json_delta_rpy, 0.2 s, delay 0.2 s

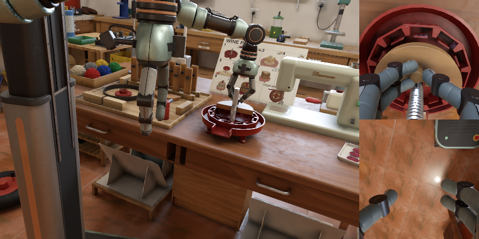R 246 -271 278, 0 -9 -100, -5 99 -9, 54, tips 0 -36 145, 12 35 146, -12 35 146. L 451 350 120, -6 -9 -99, 95 -32 -3, 6, tips 0 12 145, 12 -10 146, -12 -12 147. Base. Camera 334 -692 470, -9 91 -41, 99 13 8

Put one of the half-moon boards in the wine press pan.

{"right": {"grip": 0.44}, "left": {"position": {"x": 0.0, "y": 0.5, "z": -7.7}, "grip": 0.00}}
